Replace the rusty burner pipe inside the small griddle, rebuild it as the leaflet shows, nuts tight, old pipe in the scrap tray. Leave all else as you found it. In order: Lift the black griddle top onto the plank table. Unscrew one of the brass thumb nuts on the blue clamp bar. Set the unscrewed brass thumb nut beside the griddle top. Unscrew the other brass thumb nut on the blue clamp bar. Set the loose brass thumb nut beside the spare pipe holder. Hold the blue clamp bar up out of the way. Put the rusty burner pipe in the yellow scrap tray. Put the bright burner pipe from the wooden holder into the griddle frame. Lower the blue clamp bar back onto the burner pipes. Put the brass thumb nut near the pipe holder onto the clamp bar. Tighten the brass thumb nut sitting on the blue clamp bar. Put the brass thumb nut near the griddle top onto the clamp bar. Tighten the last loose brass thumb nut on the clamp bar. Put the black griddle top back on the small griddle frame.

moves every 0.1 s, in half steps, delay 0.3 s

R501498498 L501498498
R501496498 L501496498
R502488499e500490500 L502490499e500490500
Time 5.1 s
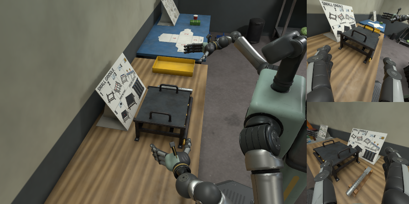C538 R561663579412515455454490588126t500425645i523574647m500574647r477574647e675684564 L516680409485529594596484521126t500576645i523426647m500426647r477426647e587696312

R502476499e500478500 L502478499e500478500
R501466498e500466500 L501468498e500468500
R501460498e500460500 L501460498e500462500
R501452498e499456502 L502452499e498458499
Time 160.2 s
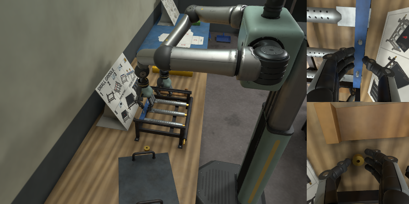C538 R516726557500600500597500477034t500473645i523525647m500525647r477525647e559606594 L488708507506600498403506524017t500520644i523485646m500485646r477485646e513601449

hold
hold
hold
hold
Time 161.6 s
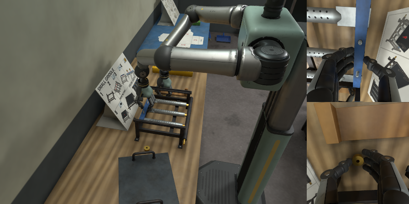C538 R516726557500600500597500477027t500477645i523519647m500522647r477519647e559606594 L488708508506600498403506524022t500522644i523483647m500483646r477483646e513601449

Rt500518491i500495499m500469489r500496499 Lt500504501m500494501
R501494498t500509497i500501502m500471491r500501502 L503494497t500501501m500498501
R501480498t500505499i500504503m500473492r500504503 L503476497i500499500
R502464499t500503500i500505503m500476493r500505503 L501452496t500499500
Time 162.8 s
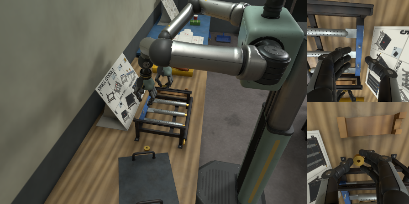C538 R515702557499600500597501477025t500479645i523512645m500522647r477512645e563594599 L488688495492600501404492526035t500527645i523475647m500475647r477475646e509587432

R502474499t500513496i500496499m500488496r500496499 L502494393506508534500e525494384
Ri500496499m500487496 L503492395506508534500
Rt500511496 L503492395506508534500
Rt500508497i500499500m500488496r500500501 L502492399505508532500
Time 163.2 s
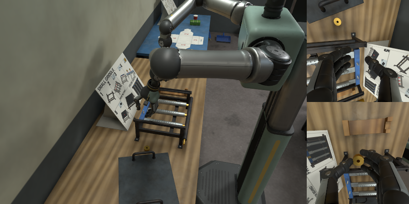C538 R516689557500600500597500477024t500480645i523513645m500522647r477513645e566585600 L486685472467594507411466531035t500527645i523475647m500475647r477475647e510583405

Rt500505499i500502501m500489497r500502501 L502494414505506526500e568540376
Rt500502499i500503501m500490497r500503501 L502494435504504520500e568542399
Rt500502500i500503501m500491498 L500496465501502512500e543524446
Rt500502500i500503501m500492498r500503501 Le512510484
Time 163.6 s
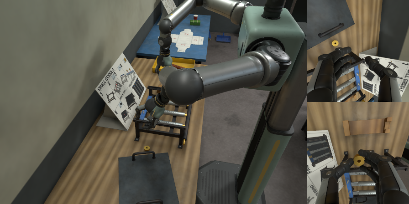C538 R516688557500600500597500477024t500481645i523510645m500523648r477510645e566585600 L486684449446583513424445534035t500527645i523475647m500475647r477475647e520585377

Rt500502499
Rm500494498
Ri500501500r500501500
hold
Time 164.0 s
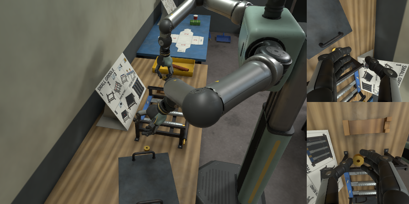C538 R516688557500600500597500477025t500479646i523514646m500522647r477513646e566585600 L486683443440579515428439534035t500527645i523475647m500475647r477475647e530591363

R504496499t500506498i500499499m500492498r500499499 L504496501
Rt500509497i500498499m500491498r500497499 L503498503
R502498501t500512496i500496499m500489497r500496499
Rt500513496m500488497r500496499
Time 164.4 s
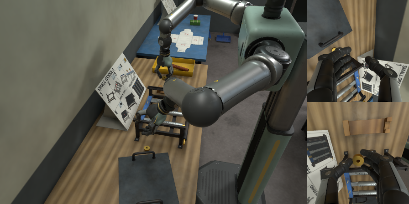C538 R516688557500600500597500477025t500478645i523515646m500521647r477514646e566585600 L486683443440579515428439534035t500527645i523475647m500475647r477475647e530591363

Rt500511496m500487496r500498499
Rt500507498i500500501m500489497r500500499
R504498499500478500500t500503499i500502501m500490497r500503501
R502498499500440500500t500502499i500503500m500491497
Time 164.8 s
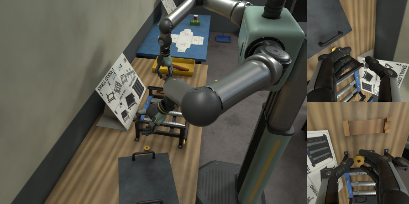C538 R516688557500600500597500477024t500481644i523511645m500523648r477510645e566584600 L486683443440579515428439534035t500527645i523475647m500475647r477475647e530591364

R502498499500412500500t500501499i500503500r500503501
R502498501500404500500t500502500m500493498r500502501
R502498501500404500500t500504499m500491497r500501500e496480493
R502498499498404501500t500509497i500498499m500490497r500498499
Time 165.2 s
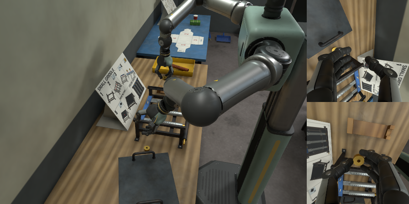C538 R516688557500600500599500516025t500479645i523513645m500522647r477513646e565583600 L486683443440579515428439534035t500527645i523475647m500475647r477475647e530591364

R502498499499404498500t500512496i500496499m500488497r500496499
R504498501499404498500r500497499
R498498494500420500500e490482486
R491498484498452501500t500507498i500500501m500489497
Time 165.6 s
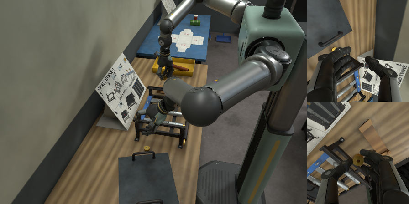C538 R516688557500600500563500577024t500480645i523513645m500522647r477512645e565579598 L486683443440579515428439534035t500527645i523475647m500475647r477475647e530591364

R483498470500472500500t500504499i500502501m500490497r500502501
R476498459500474500500t500503499i500503501
R473498452500470500500t500502499m500491497r500503501
R471498450500466500500t500502500i500502501m500492498
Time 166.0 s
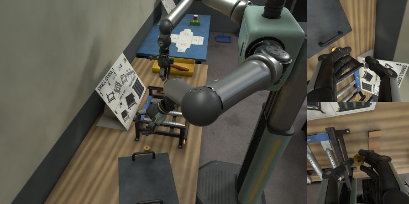C538 R514688554500600500528500596024t500481645i523511645m500523648r477511645e563577596 L486683443440579515428439534035t500527645i523475647m500475647r477475647e530591364

R471498450500466500500i500502500m500493498r500502500
R471498452500468500500t500504499i500501500m500491498
R471500450499466502500t500504499m500493498
R471502450499466502500
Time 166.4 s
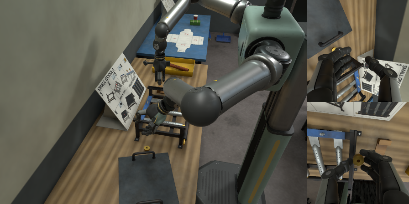C538 R507688544500600500504500600025t500479645i523514646m500522648r477513646e555577587 L486684443440579515428439534035t500527645i523475647m500475647r477475647e530591364

R473508452500466500500
R476514453500466500500
R481522456500468500500 L502498501
R485526463500470500500
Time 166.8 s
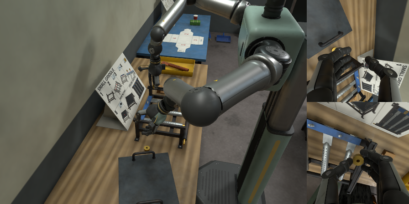C538 R500689532500600500475500597025t500479646i523514646m500521648r477514646e547577574 L486683443440579515428439534035t500527645i523475647m500475647r477475647e530591364

R489524470498474501500
R493518477499480502500
R498510486501488502500
R501504496
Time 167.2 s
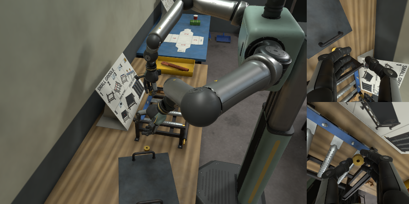C538 R496694524501600500456500590025t500479646i523514646m500521648r477514646e543580566 L486683443440579515428439534035t500527645i523475647m500475647r477475647e529591364

hold
hold
hold
hold
